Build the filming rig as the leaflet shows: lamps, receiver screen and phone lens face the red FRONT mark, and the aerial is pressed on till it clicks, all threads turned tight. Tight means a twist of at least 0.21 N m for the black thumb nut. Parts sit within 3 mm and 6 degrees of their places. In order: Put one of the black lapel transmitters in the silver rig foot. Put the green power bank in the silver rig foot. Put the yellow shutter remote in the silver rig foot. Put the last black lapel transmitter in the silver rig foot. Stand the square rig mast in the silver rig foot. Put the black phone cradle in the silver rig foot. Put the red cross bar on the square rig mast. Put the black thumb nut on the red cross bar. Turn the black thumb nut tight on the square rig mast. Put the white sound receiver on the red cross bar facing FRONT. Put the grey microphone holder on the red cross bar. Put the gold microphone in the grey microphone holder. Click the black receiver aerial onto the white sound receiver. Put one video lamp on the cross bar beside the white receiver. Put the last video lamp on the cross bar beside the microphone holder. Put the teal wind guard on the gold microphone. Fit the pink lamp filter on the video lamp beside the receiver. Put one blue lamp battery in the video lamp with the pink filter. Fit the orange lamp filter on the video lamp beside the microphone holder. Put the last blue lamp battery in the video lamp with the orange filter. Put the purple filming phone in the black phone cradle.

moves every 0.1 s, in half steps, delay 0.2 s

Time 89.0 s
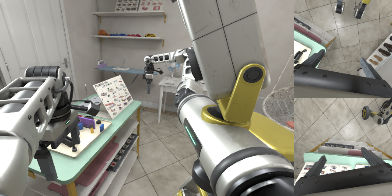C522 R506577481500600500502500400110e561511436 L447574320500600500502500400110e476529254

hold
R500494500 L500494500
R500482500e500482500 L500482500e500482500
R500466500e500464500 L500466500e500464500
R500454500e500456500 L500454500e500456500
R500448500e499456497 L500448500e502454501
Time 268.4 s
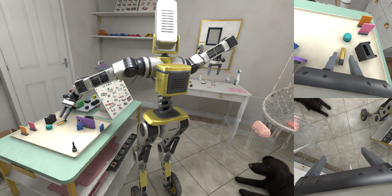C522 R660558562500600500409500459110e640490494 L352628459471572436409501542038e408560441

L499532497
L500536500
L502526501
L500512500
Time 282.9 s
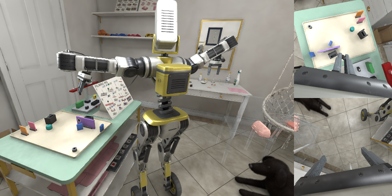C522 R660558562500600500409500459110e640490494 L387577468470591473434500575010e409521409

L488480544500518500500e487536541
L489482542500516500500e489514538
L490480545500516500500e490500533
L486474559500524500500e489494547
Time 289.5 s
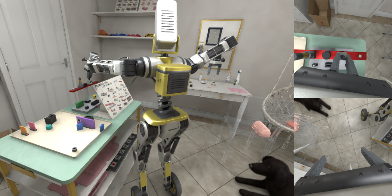C522 R660558562500600500409500459110e640491494 L366576557463591518543500590019e413536480

L500442500
L505422496500502500540
L516426477499510497540
L529444454498518496540
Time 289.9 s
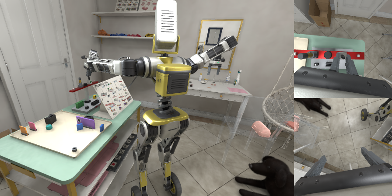C522 R660558562500600500409500459110e640491494 L366569556463591518543500590019e413533481

L543470430498528496519
L556492412496536495500
L563502400494540494500
L568502396495542493500
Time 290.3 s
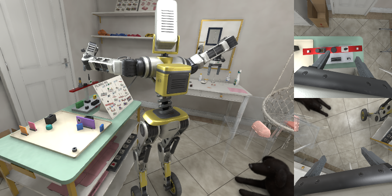C522 R660558562500600500409500459110e640491494 L373556547468592522555500583078e407530469

L569504394492544493500
L568504392492544493500
L565512390492542493500
L560520389491542495500
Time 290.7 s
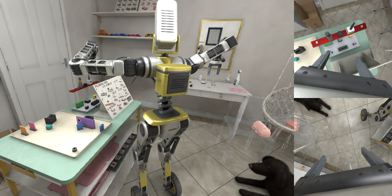C522 R660558562500600500409500459110e640491494 L387556525478594527578500562078e401533443

L550538390491542495500
L539556393493540496500
L525574399493536496500e554466388
L512586405493534496500e556468408
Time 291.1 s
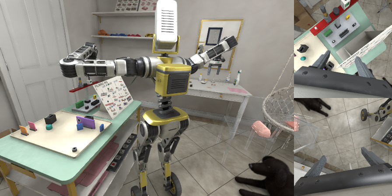C522 R660558562500600500409500459110e640491494 L399561501489596527594501534078e405529417

L499598414495530497500e552474426
L492606419496524500500e543478451
L487608423496522500500e531482467
L485608426496522500500e519488479
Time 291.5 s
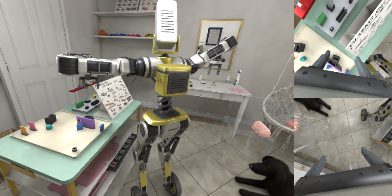C522 R660558562500600500409500459110e640491494 L402580479498597524600500509078e417522396

L487608439497520501500
L491606453497516501500
L494590471
L498570487
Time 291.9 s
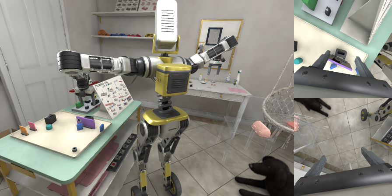C522 R660558562500600500409500459110e640490494 L399604464502598522600500493078e421519391

L500544496500502500500
L500520500
hold
L500500500
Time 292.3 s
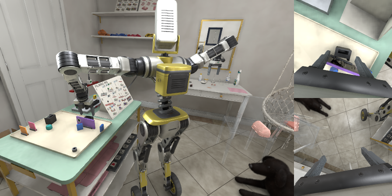C522 R660558562500600500409500459110e640490494 L399620460503598521599500488078e417521396

hold
hold
L499512502
L501528503
L502540501
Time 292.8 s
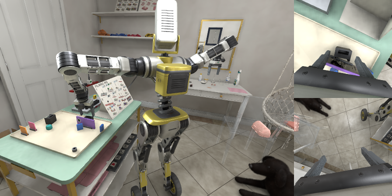C522 R660558562500600500409500459110e640490494 L398621460503598521599500488078e417522396

L500546500
L500534500
L500518500
hold
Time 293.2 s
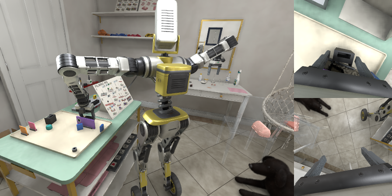C522 R660558562500600500409500459110e640490494 L399630460503598521599500488078e414524400

hold
L498500499500500500460
L500500500500500500460
L500500500500498500460
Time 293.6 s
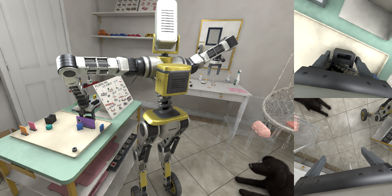C522 R660558562500600500409500459110e640490494 L399631460503598521599500488078e413525402

L500500500500500500490
L500500500500500500490
L500500500500500500490
hold
hold
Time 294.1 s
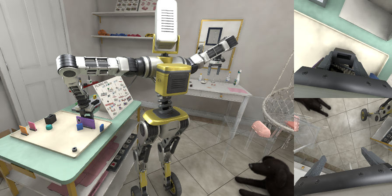C522 R660558562500600500409500459110e640490494 L399631460502598521599500489058e413525402

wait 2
L500488500
L497472501500498500500
L491448507500494500500e519492476
L486428512498488499500e523490469
L473414522500476500500
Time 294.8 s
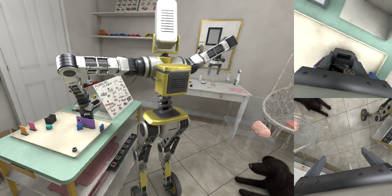C522 R660558562500600500409500459110e640490494 L398628460502598521599500489058e414524400

L458408531500466500500
L451408536500460500500
L447408539500458500500
L448408541500458500500
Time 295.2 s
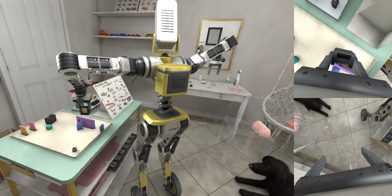C522 R660558562500600500409500459110e640490494 L392610465499598521600500506058e418522395

L449408540500458500500
L447408539500458500500
L447408539499458502500
L449408540499458502500
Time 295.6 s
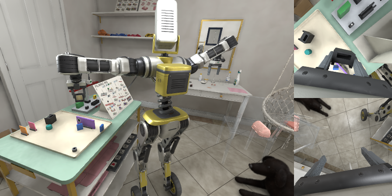C522 R660558562500600500409500459110e640490494 L381589473492598519592500538058e415523398

L450410538500458500500
L452416534500460500500
L457424530499464502500
L467440525499472502500
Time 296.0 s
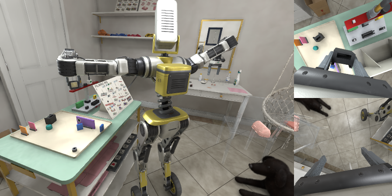C522 R660558562500600500409500459110e640490494 L369569482487598516575499566058e408527410

L478458517500482500500
L488478509500490500500
L494492503
hold
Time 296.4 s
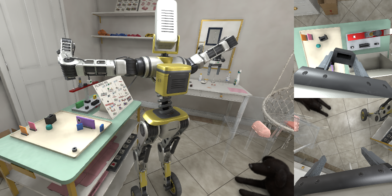C522 R660558562500600500409500459110e640490494 L362555488484598512559499581058e403530423

hold
hold
B500500496
B500500484
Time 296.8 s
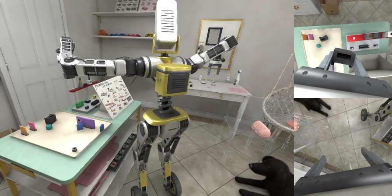C522 R660558562500600500409500459110e640490494 L361554488484598512558500582058e403530424

B500500468
R503502499 L502498504 B500500453
R504502498 B500500443
B500500436
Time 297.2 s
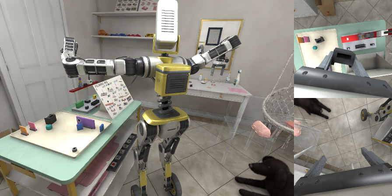C522 R667558553500600500406500465110e642490489 L364554500485598513563500578058e402530431

L500500500 B500500435
B500500438
B500500446
L500500500502500501500 B500500458
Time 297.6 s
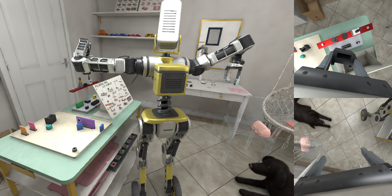C522 R685558524500600500401500484110e647490467 L377554532487598516577500564058e400530456

B500500473
R499498502 L498500496 B500500489
R498498503
hold
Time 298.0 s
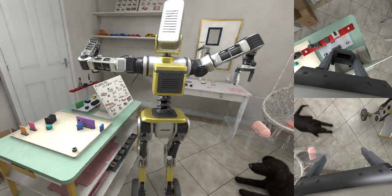C522 R692558507500600500400500496110e648490451 L387554549489598518584500555058e402530473

L500498500
hold
hold
hold
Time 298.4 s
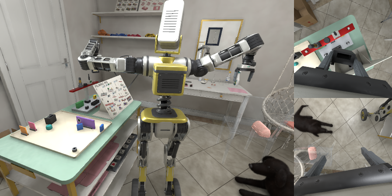C522 R692558507500600500400500496110e648490451 L386554548489598518584500555058e402530473

L499490502500498500500
L496482507500494500500
L488492521500484500500
L479508539500472500500
L468522555500458500500
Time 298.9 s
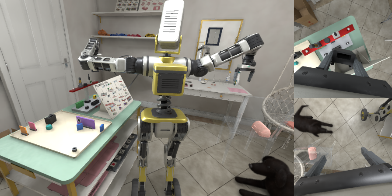C522 R692558507500600500400500496110e648490451 L386552549489598517582500557058e402530475

L461532567499448502500
L459536571501444503500
L460536572502446501500
L467550557501454503500
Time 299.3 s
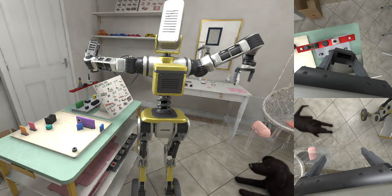C522 R692558507500600500400500496110e648490451 L379556560485598513562500578058e406531489

L475566543501466503500
L483562525501480503500
L494548510501490503500
L498532503
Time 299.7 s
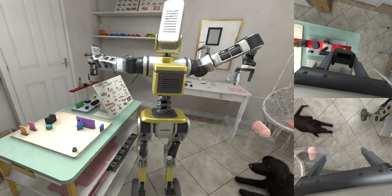C522 R692558507500600500400500496110e648490451 L372568573481598507532499595058e416530507

L499518502
L500508500
L500506500
L500504500
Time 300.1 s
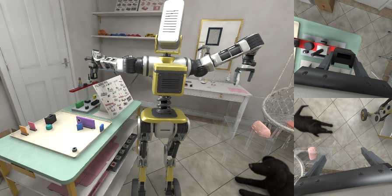C522 R692558507500600500400500496110e648490451 L371575574480598506527500596058e417533509

hold
L500500500
hold
L500500500
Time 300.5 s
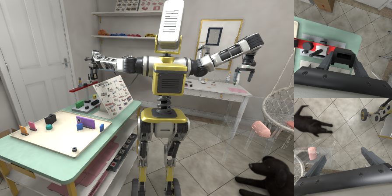C522 R692558507500600500400500496110e648490451 L371576574480598506528500596058e417533508

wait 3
L502504501
L503506502
L503508502
L502508501499500497500
L500508500
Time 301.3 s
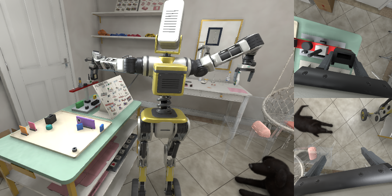C522 R692558507500600500400500496110e648490451 L372577575480598506528500596058e417534508

L499508502
L500510500
L500510500
L498510499
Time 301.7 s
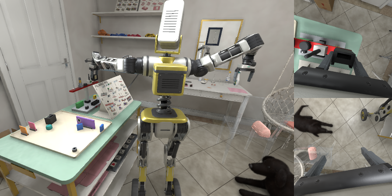C522 R692558507500600500400500496110e648490451 L372580575481598506528500596058e418534509

L500510500
L501510498
L500508500
L500510500500500500500
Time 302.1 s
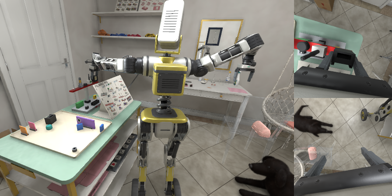C522 R692558507500600500400500496110e648490451 L372582575481598506528500596058e418535509

L502508501
hold
L501500498
hold
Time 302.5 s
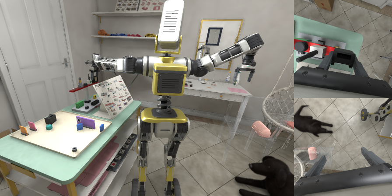C522 R692558507500600500400500496110e648490451 L372584575480598506528500596058e418536509

hold
hold
L500500500500500500510
L500500500500500500507
hold
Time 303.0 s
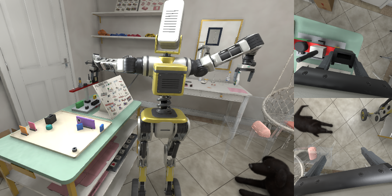C522 R692558507500600500400500496110e648490451 L372584575480598506528500596058e418536509

hold
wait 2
L500488500
L500472500
L501446498
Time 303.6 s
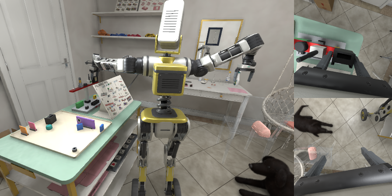C522 R692558507500600500400500496110e648490451 L372584575480598506528500596065e418536509

L499424497500500500513
L496410491
L495408481
L483422453500496500500
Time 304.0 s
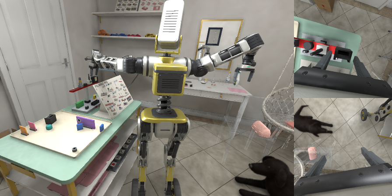C522 R692558507500600500400500496110e648490451 L372572575480598506528499596078e418531509

L472442426500494500500
L461472401500494500500
L458496385498492499500
L458512378498492499500
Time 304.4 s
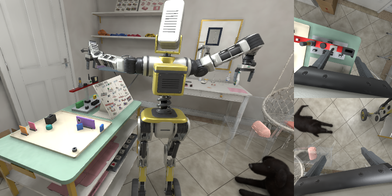C522 R692558507500600500400500496110e648490451 L368555565480598506526499597078e413526502

L457522380500492500500
L459530381501492498500
L459538383499494497500
L458546385498494499500
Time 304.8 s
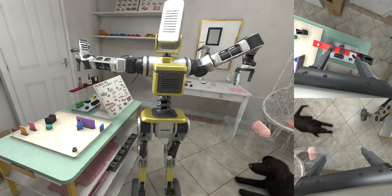C522 R692558507500600500400500496110e648490451 L358557538479598505520500598078e403529477

L459550388500492500500
L461550389500492500500e511482414
L461550389500492500500
L459552388501492498500
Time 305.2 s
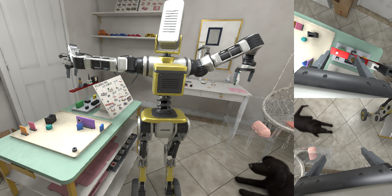C522 R692558507500600500400500496110e648490451 L349567513479598503514500599078e402525453

L460552386500494500500
L461552389500494500500
L462554392500492500500
L463562402e508514479
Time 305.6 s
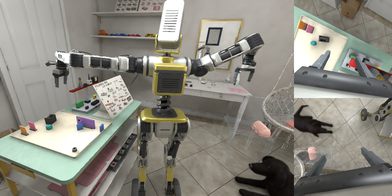C522 R692558507500600500400500496110e648490451 L340578488479598502509499600078e405523438

L469572415500494500500e501526491
L477582436e497532501
L483590453499498502500
L490592473499498502500
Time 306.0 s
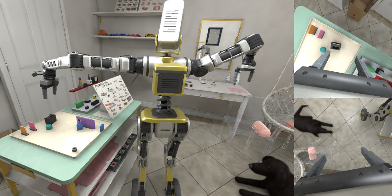C522 R692558507500600500400500496110e648490451 L332593466480598502504499600078e407525434

L495588485
L499574495
L499556497
L501532498
